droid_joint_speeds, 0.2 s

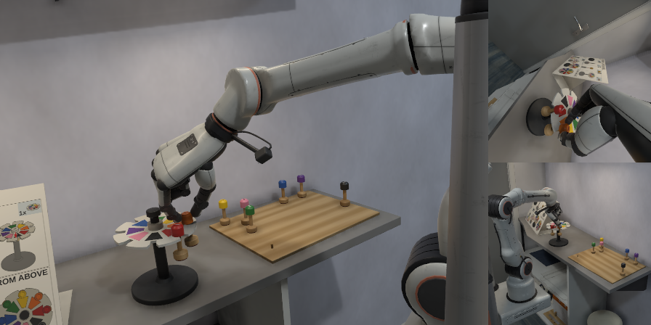R joints -27 -21 122 9 44 -82, 478 247 167, 45 -12 -88, 23 97 -2, 8, tips 20 46 176, 23 85 178, 10 65 89, -15 61 80, -31 59 72. Torso joints 375. Base. Camera -257 548 469, 82 -51 -26, -55 -83 -10

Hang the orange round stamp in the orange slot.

[-0.40, -0.08, 0.06, -1.07, -0.24, 1.69, 1.00, 0.000, 0.000, 0.000, 0.000, 0.000, 0.000, 0.000, 0.000, 0.000, 0.000, 0.000, 0.000, 0.000, 0.000, 0.000, 0.000, 0.000, 0.000, 0.00]
